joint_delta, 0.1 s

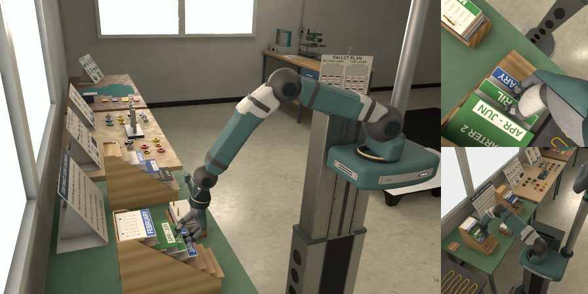R joints 102 64 84 20 172, -83 -609 1017, -8 -75 -66, 3 66 -75, 7, tips 15 33 124, 21 57 125, 4 54 126. Torso joints 918. Base. Camera 894 -831 1750, -87 32 -38, 33 94 2

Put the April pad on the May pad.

R500500499501500493t502521492i499486495m500495496
